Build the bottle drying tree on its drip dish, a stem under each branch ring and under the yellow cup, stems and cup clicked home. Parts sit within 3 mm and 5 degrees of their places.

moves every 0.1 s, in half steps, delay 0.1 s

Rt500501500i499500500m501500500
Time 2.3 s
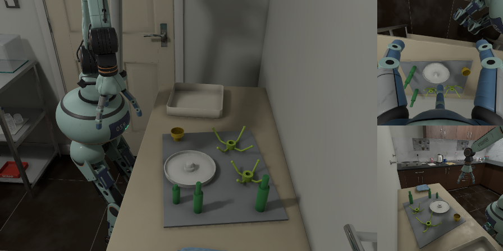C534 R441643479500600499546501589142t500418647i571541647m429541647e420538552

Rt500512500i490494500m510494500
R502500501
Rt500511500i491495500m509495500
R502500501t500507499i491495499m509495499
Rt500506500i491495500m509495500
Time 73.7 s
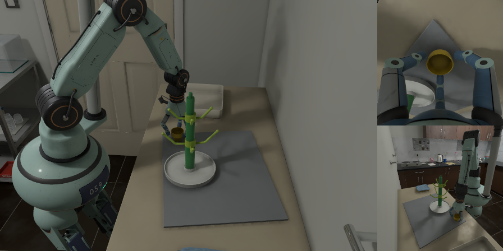C534 R494694526500600500594500533063t500461647i534520647m466520647e457559494

Rt500505500i496497500m505498500
Rt500505500i496497500m505498500
Rt500499500i496498500m501499500
Rt500501500i498500500m502499500
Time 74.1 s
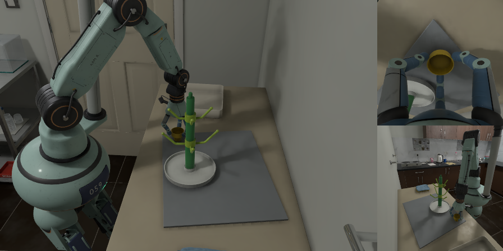C534 R494694526500600500594500533053t500467647i530517647m470518647e457559493

Rt500514495i483491493m517489493
Rt500528489i469482484m532482483
Rt500535482i460477473m541476472
Ri462478475
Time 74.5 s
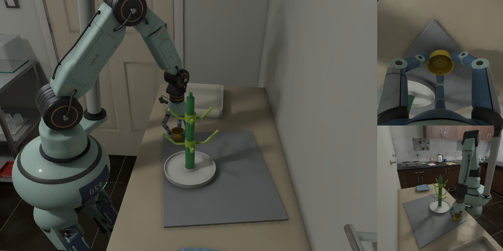C534 R494694526500600500594500533049t500468646i528516646m471516646e457559493

Rt500532483i462478475m539477474
Rt500531484
hold
hold
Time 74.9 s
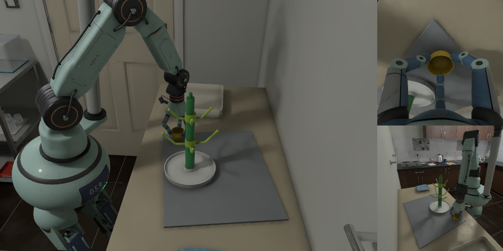C534 R494694526500600500594500533046t500470645i527516646m473517646e457559493

R500488500
R500472498
R501456496
R502442489
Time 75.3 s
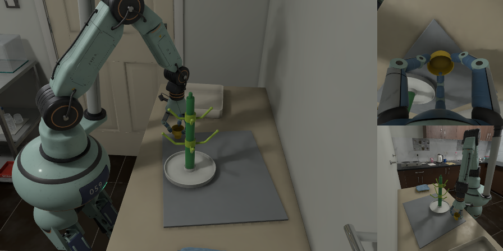C534 R494689526501600500594499533046t500470645i527516646m473517646e456557492

R504422483
R507408476
R507404470
R509402467
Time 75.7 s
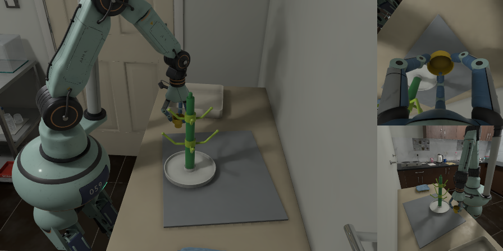C534 R495671521501600500594499533046t500470645i527516646m473517646e446549485

R508404465
R510404463
R511406460
R513406460
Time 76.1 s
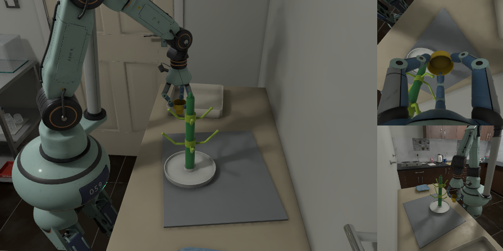C534 R497650513501600500594499533046t500470645i527516646m473517646e435542475

R513410458500500502500
R512410454
R513412450
R514416447
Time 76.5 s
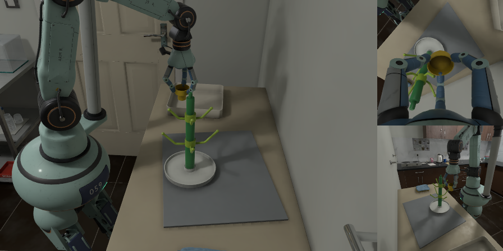C534 R499629503500600501595499533046t500470645i527516646m473517646e425539468

R515420443
R516426439
R517434432
R519446430
